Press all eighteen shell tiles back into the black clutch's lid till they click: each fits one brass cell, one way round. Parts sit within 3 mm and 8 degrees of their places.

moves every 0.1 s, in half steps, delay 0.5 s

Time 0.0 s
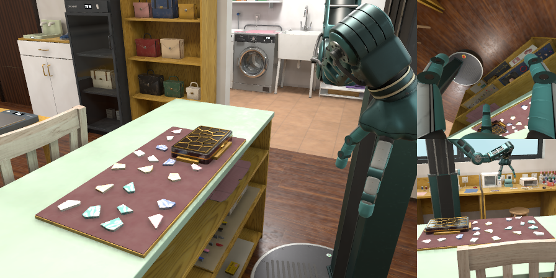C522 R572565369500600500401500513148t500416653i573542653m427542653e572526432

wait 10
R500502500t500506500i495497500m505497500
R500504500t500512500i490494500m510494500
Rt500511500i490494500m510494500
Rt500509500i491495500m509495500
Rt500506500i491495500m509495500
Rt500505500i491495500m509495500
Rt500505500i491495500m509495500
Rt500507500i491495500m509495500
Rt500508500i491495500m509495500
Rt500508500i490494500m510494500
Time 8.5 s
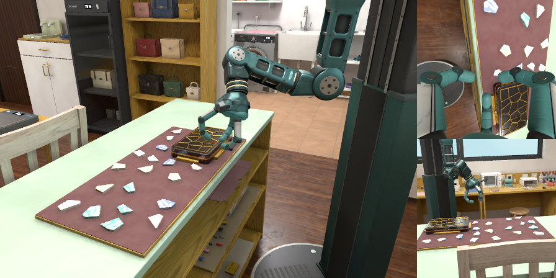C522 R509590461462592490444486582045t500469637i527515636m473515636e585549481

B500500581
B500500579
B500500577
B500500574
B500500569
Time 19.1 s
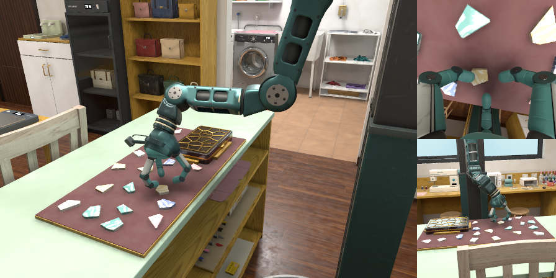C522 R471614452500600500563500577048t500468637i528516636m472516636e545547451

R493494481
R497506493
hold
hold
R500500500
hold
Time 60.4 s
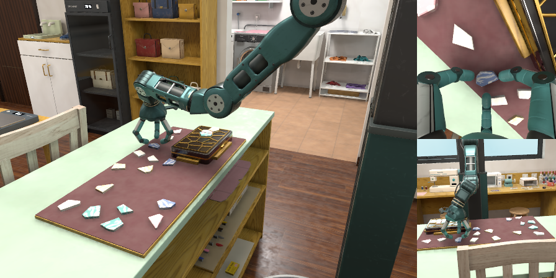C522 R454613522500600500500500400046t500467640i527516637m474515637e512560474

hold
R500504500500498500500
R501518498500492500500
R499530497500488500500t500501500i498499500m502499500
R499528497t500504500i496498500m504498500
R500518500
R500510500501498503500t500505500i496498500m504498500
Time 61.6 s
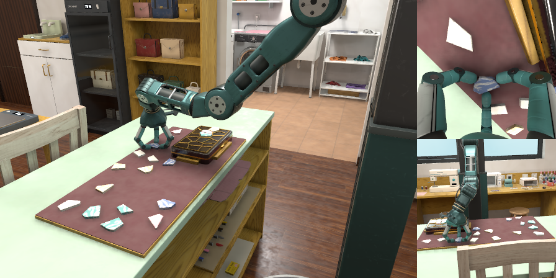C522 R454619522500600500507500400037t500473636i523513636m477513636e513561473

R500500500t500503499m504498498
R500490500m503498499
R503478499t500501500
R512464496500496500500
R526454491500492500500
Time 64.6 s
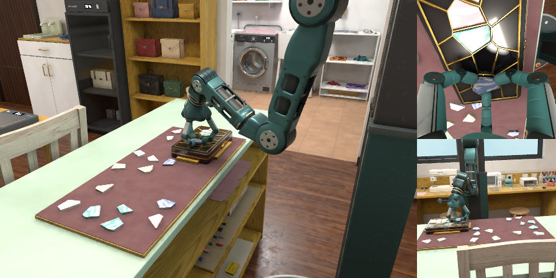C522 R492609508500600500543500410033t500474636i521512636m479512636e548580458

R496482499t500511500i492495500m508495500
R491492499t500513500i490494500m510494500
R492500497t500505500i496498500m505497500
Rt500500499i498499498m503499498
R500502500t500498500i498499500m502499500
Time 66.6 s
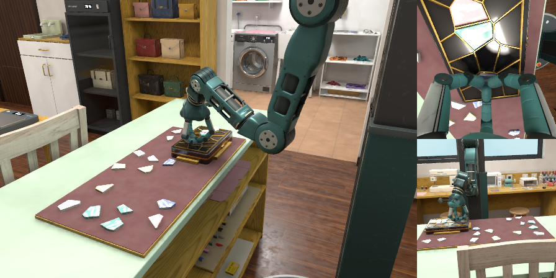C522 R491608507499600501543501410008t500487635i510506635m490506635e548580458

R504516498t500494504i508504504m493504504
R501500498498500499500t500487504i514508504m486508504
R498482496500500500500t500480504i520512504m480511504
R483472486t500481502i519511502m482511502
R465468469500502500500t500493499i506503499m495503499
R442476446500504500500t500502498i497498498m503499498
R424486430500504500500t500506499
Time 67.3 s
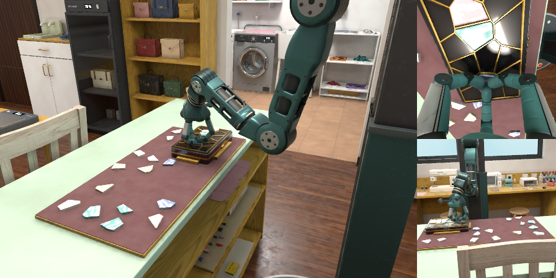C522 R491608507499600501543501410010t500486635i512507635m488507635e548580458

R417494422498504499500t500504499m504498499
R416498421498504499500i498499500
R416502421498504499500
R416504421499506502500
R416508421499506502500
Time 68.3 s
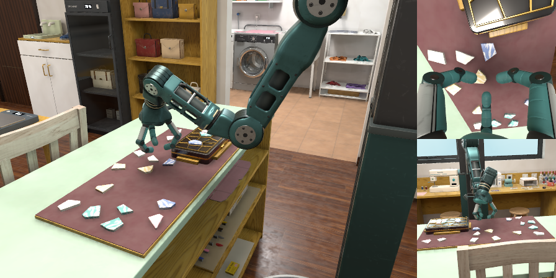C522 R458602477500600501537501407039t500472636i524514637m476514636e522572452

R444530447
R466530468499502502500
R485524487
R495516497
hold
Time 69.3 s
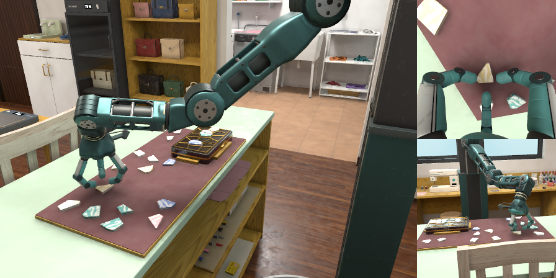C522 R428613449500600500532500405039t500472636i524514637m476514636e499553440

R500532500t500502500i497499500m502499500
R500530500t500504500i496497500m504498500
R499518502t500504500m504498500
R500508500t500504500i496497500m504498500
Rt500503500i496497500m504498500
Rt500503500i496497500m504498500
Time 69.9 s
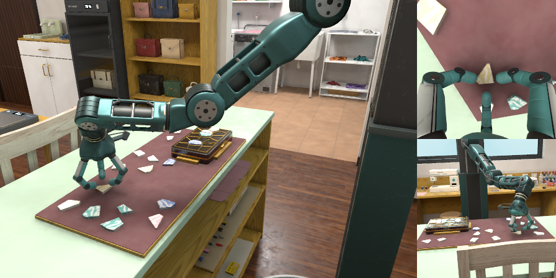C522 R428615449500600500532500405039t500472636i524514637m476514636e499553440

R500502500t500499500i498499500m501500500
Rt500500499i498499498m502499498
Rt500501498i497498497m503498497
R500500500t500503499i496498498m504498498
R502490501
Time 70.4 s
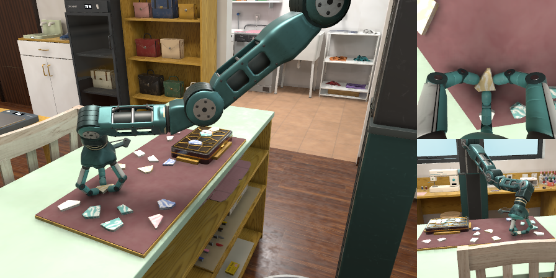C522 R428619449500600500532500405027t500478637i518511637m481511637e498553440

R503480502500502500500
R510472510500520500500t500502499
R519468522501542503500
R531470536498564513500
R540474544496578527500
R541480542492576543500
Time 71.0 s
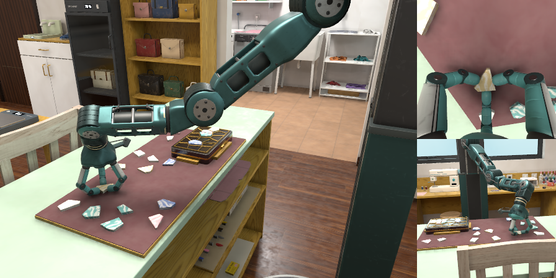C522 R428618450500600500532500405026t500478636i518510636m482510636e499553440

R539486536490566554500
R539490536487564559500
R541490540480568561500
R544490546470572559500
R545488547461574554500
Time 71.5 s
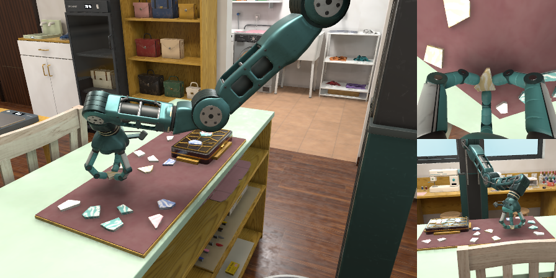C522 R435610458484599501480498402026t500478636i517510636m482510636e509563444

R546488550455574545500
R545488552450574538500
R546488553444572532500
R548490554441572530500
R548490554440570527500
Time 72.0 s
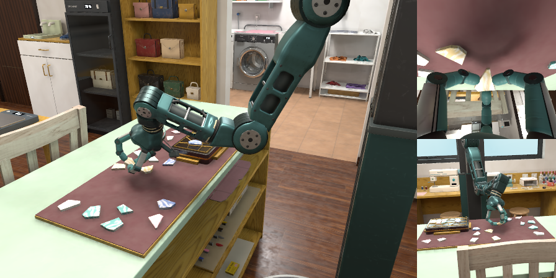C522 R445606469437577510436456437026t500478636i517510636m482510636e535577449

R547490556438570523500
R545490555438570521500
R546490553437572518500
R546492553438572516500
R545492555439574515500
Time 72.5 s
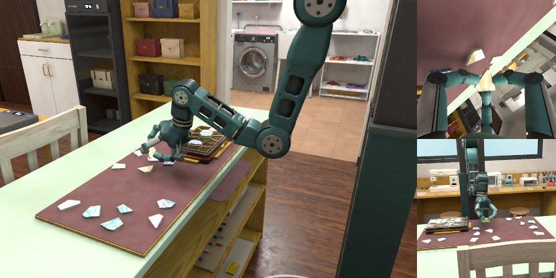C522 R458603484426562526441421518026t500478636i517510636m482510636e549581453

R543494554438576509500
R542496552438576502500
R537498552440578493500
R536498551439578483500
R534502547440574471500
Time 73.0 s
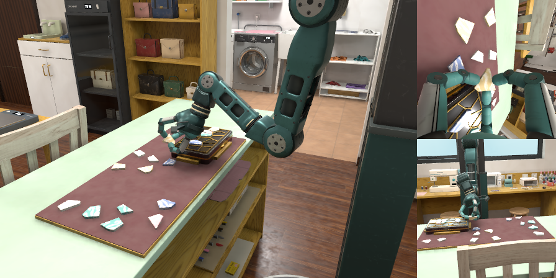C522 R472600499436567537492447584026t500478636i517510636m482510636e553581456

R531506543442570461500
R523510535450556459500
R513514523465540466500
R509516511480522479500
R505514503493508493500
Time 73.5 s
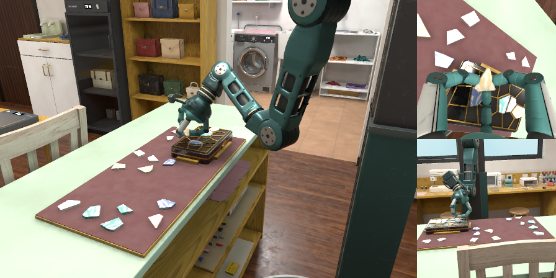C522 R483600513467590528557496582026t500478636i517510636m482510636e547578468

R501508498i497497498m503497499
R501504498i497497498m503497499
Ri497497498m503497499
Ri497497498m503497498
Ri497497498m503497498
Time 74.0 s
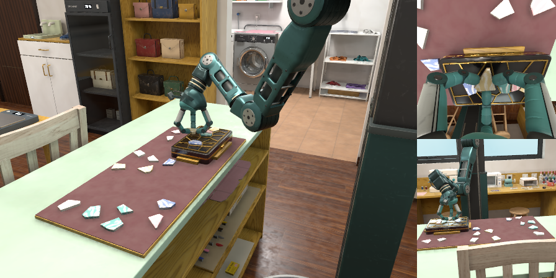C522 R489604519500600500584500554026t500478636i517510636m482510636e539572479

Ri497497498m503497498
Ri497497498m502497498
Ri497497498m502497498
Ri497497498m502497498
R500508500i497497498m503497498
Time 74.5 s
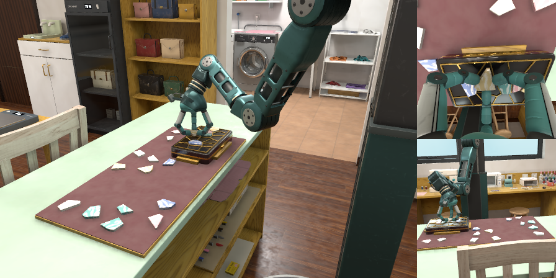C522 R489605519500600501584500554025t500478636i517510636m482510637e540573479

R500518500i497497498m503497498
R500520500i497497498m502497498
R500514500i498497498m502497498
R501508498t500501499i499499499m501499499
R500504500t500499500i500500501m500500501
Ri501501500m499500500
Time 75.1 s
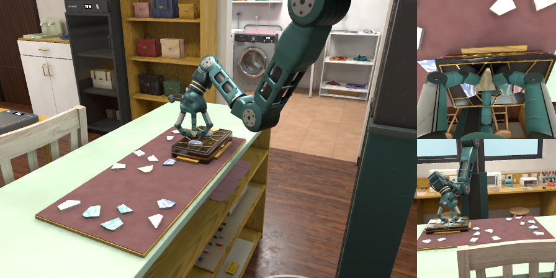C522 R489606519500600500584500554025t500478636i517510636m482510637e540573479

Rt500498500i502501500m498501500
R500494500t500498500i502501499m498501499
R500484500t500499500i500500499m500500499
R498482499498500499500t500508500i494496500m506496500
R497488498t500513500i491495500m510494500
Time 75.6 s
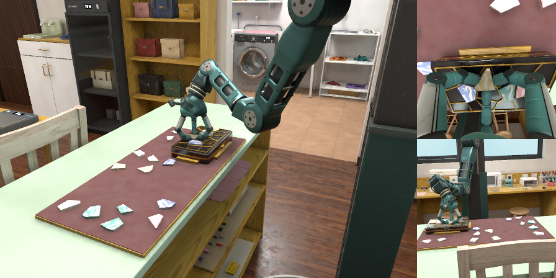C522 R489609519500600500584500554027t500477636i518511637m481511637e541573478

R494496498t500503499i498499499m502499499
Rt500499500i499499500m501499500
R500502500t500503500i497498500m503498500
R500504500t500503501m504498501
R500504500t500505500m504498500
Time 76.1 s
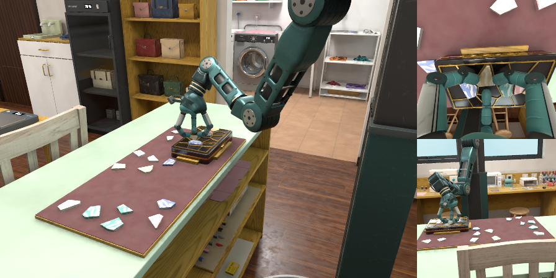C522 R489606519500600500584500554019t500482637i515509637m485509637e540573479

Rt500501499i498499499m502499499
R500502500t500503498i496498497m504498497
R500504500t500500499i499499499m501499499
R501508498t500502499i497498498m503498498
R502514497m502499499
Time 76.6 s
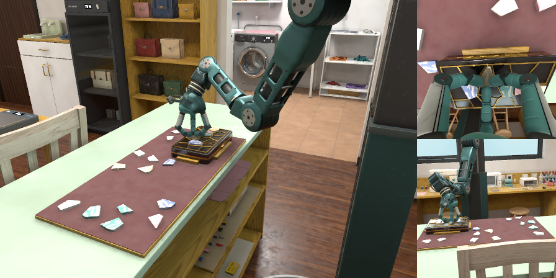C522 R488606519500600500584500554010t500486637i511506636m489506637e540573479

R504516498
R504518498t500500502i503502502m498501502
R504520498t500499503i503502503m497502503
Rt500499504i504502504
Rt500498504m496502504
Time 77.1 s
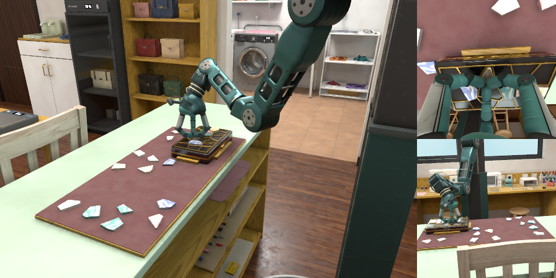C522 R488608518500600500584500554003t500489634i508504634m492505634e540573478

Ri504503505
Rt500496505i506503505m494504505
R503508499t500489505i512507505m488507505
R500490500500500500500t500480506i519511504m481511504
R489478509t500478504i521512503m479512503
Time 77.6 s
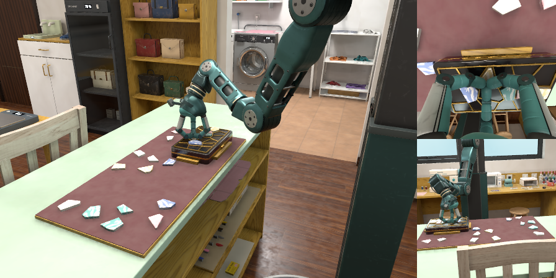C522 R488608518499600500584500554003t500490634i508505634m492505634e540573478

R473472523500498500500t500486501i512507500m489506500
R452480542t500500498i500500499m500500499
R431494562500496500500t500506497i495497498m505497498
R424508569500494500500m505497499
R428520567500494500500i497498499
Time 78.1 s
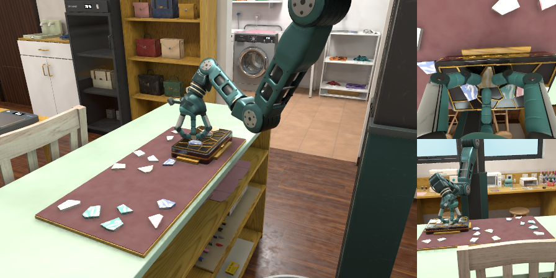C522 R488606519499600501584501554038t500472640i524514638m476514638e540573479

R439528555500496500500
R458532537
R478532521
R492524509
R498516503
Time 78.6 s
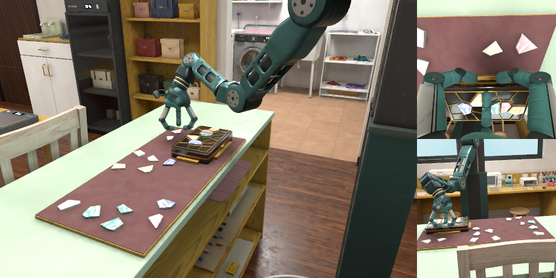C522 R473605533500600499582500557037t500474637i523514636m477513637e529562491

hold
hold
hold
hold
hold
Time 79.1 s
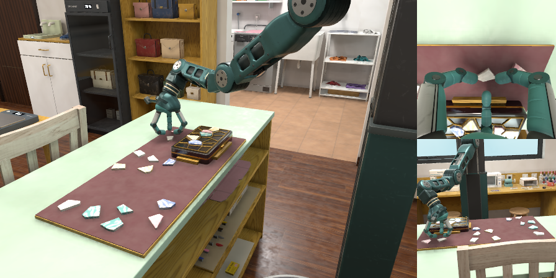C522 R465613540500600499581500558035t500474636i522513636m478513637e520549500

R501516498
R501532498t500501500i498499500m503498500
R501530498t500504500i496498500m505497500
R500518500i496498500
R500510500t500504500i496498500m505497500
Rt500503500i496498500m505497500
Rt500503500i496498500
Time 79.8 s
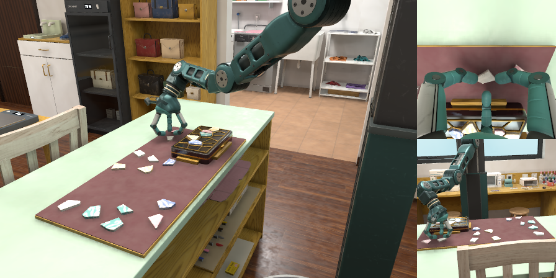C522 R465616540500600500581500558035t500474636i522513636m478513637e520549500

Rt500499499i499500499m501499499
Rt500501498i497498497m503498497
Rm504498497
Rt500503499
Ri497498499
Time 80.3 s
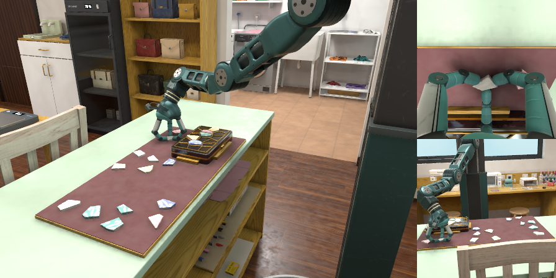C522 R465619540500600500582500558024t500479637i518510637m484509637e520548500

R500494500
R500486500
R503470499500496500500
R506450499500488500500
R511440498508476506500
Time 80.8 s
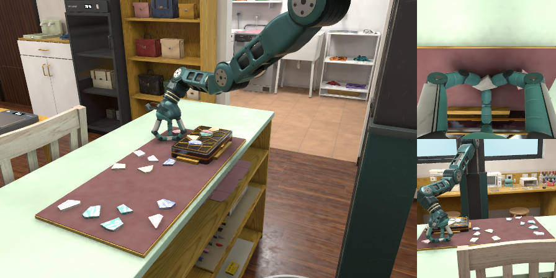C522 R465619540500600500582500558023t500479636i517510635m484509636e520549500

R519444496520460516500
R526452494532450524500
R528464495546450529500
R528476495557452534500
R531480494566448528500
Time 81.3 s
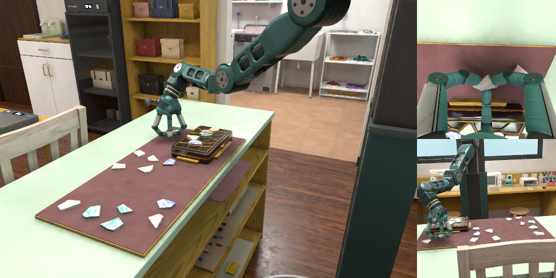C522 R465611540499600501577500563023t500479636i517510636m484509636e522552499

R534482492574442516500
R538484494577440501500
R539486495576440484500
R539488495573440467500
R539492495567444454500
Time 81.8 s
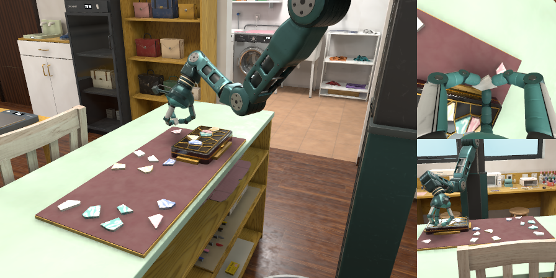C522 R472600540467588534544482588023t500479636i517510636m484509636e537570483

R541494496563446446500
R541496496559448438500
R541498496552448431500
R540500498545448427500
R540502498536446425500
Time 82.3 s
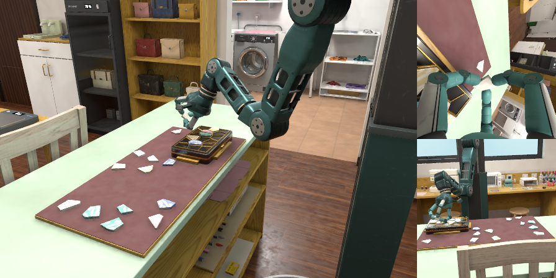C522 R482595539447560560488424564022t500479636i517510636m484509636e547578468

R537502499527442421500
R536504500515440421500
R533504501501438423500
R531504501486434425500
R529506503473432429500
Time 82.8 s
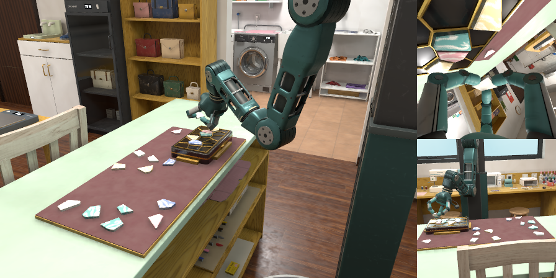C522 R494594538451562562423437503022t500479636i517510636m484509636e549580461

R529508503465430438500
R532510502459428446500m503497498
R536514500466420458500m503497498
R540518498476410474500m503497498
R536522497489418488500m503497498
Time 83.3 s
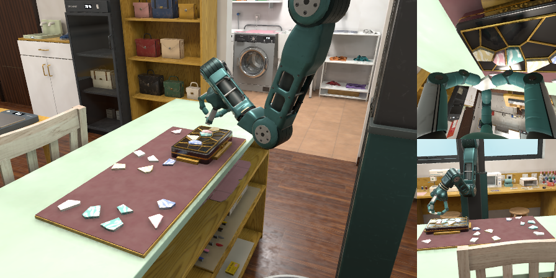C522 R504596537474589538416498446022t500479636i517510636m484509636e543577467

R527522499498440496500m503497498
R516520498500466500500m503497498
R506516499m503497498
R501512498500498500500m503497498
Rm503497498
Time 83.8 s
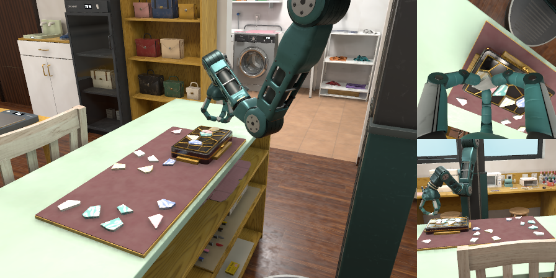C522 R514600537499600501477500403022t500479636i517510636m484509636e545576472

R500500500m503497498
Rm503497498
Rm503497498
Rm503497498
Rm503496498
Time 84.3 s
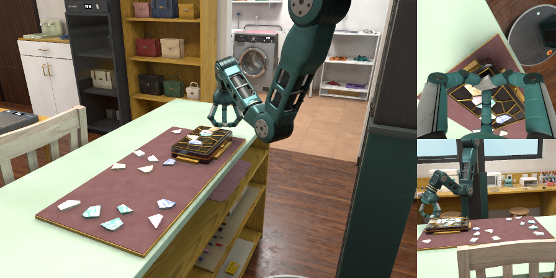C522 R517605536500600500499500400022t500479636i517510636m484509636e548578469

Rt500503498m503496498
Ri498498499m503496498
R500508500i498498499m503496498
R501518498500498500500i498498499m503496498
R501520498i498497498m503496498
R501514498t500502499i498498499m503497499
R500508500t500501499i499499499m501498499
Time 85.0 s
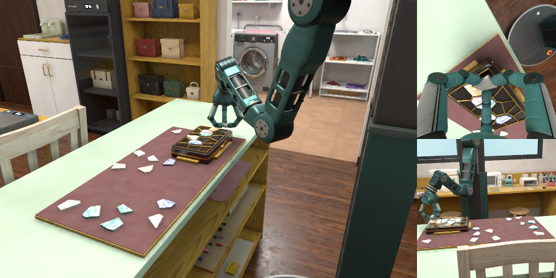C522 R517604536500600500499500400022t500479636i517510636m484509636e548578470

R500504500t500499500i500500501m500500499
R500502500i501501500m499501500
Rt500498500i502501500m498501500
R500494500t500498500i502501499m498501500
R500484500t500499500i501500500m500500499
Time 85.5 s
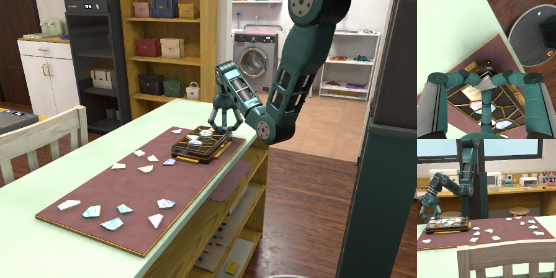C522 R517608536500600500499500400023t500479636i517510636m484509637e549578468

R500482500t500506500i496498500m505497500
R496488502m504498500
Ri496498500m504498500
R497500501t500504500i496497500m504497500
R500504500t500504500i496498500m504498500
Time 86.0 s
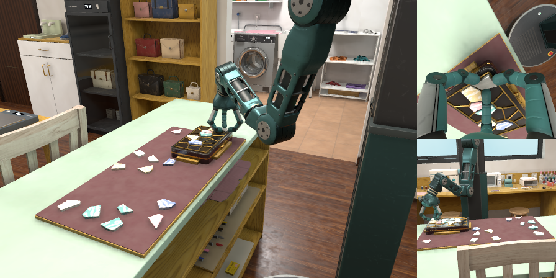C522 R517608536500600500499500400027t500477636i519511636m482510637e549578468

Rt500504500i496497500m504498500
R500504500t500504500i496498500
Rt500500499i499499499m501499499
R500502500t500502498i496498497m504498497
R500502500t500502500i499499500m501500500
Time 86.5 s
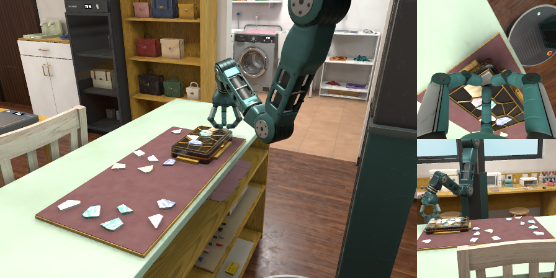C522 R517606536500600500499500400014t500484636i514508637m488507637e549578469

R500508500t500501500i498499499m501499499
R501514498t500501500i498499499m502499499
R502516497t500501501i500500501m499500501
R503518495t500501500i499499500m501499500
R503520495t500501500i498499499m502499499
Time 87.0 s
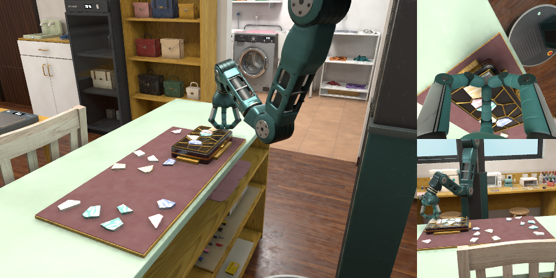C522 R517607536500600500499500400005t500488635i509505635m492505635e549578469

Rm502499500
hold
R501516496
hold
R501506498t500498501i501500501m499501501
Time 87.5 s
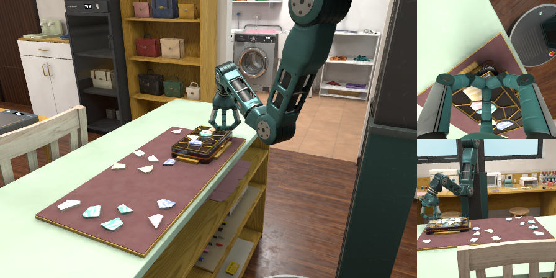C522 R517608536500600501499501400002t500490635i508504634m493504634e549578468

R500488500500500500500t500491503i508505502m491505503
R488474492502502501500t500484503i515509503m484509503
R470468480500508500500t500483503i516509502m484509502
R444474462500514500500
R419482445500520500500t500495500
R406494436498524499500t500499499
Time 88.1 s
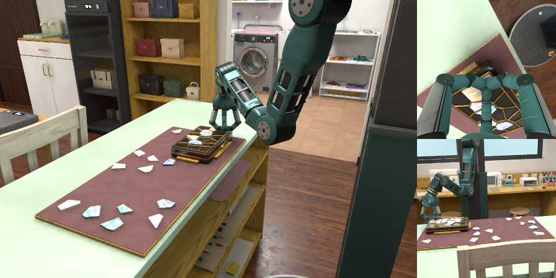C522 R517608536500600501499501400005t500488635i509505635m491505634e549578468

R402500434498526499500
R402504434499526502500
R404506435499526502500
R405510433497526501500
R404514435499526502500
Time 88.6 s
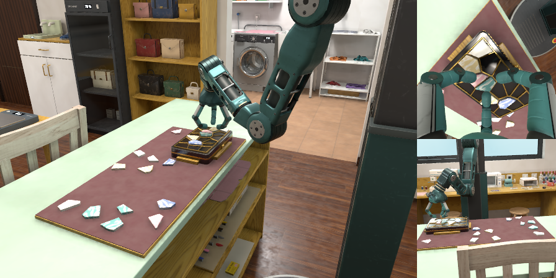C522 R500602525500600501485501401040t500471637i525514637m476514636e540576468

R406520436501524503500
R406524436501524506500
R422528447499520504500
R449530465496514499500
R473526482495508497500
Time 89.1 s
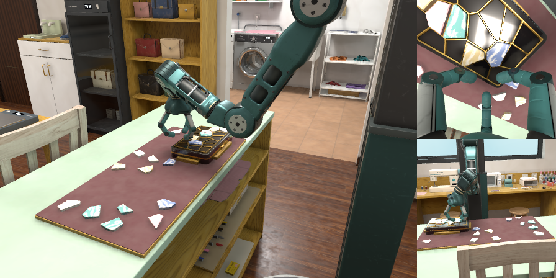C522 R473604507500600501460501408040t500471637i525514637m476514636e522570465

R492518494
R500510500
R502504501
hold
hold
